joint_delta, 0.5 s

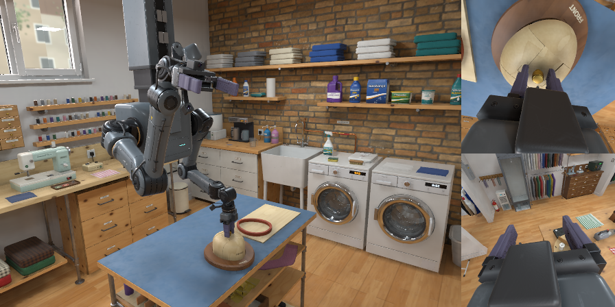R joints 66 15 2 97 -12 -86 9, 684 -376 886, 95 -24 -21, -22 -97 10, 94. L joints -33 7 -11 120 8 -86 13, 232 213 132, 0 0 -100, 15 -99 0, 38. Torso joints 655. Base. Camera 1154 -928 903, -60 76 -23, 79 61 -3

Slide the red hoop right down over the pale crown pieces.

R479498487520505480509460 L522495507499474479462500 B500500500
